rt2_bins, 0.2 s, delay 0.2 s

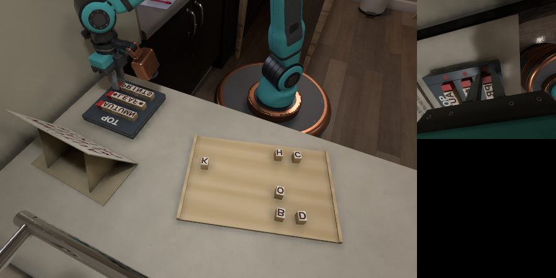R 453 -552 819, 0 0 -100, -96 27 0, 20. Camera 1045 -190 1363, -61 -8 -79, -15 99 2

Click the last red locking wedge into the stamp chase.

0 129 128 130 128 128 128 184
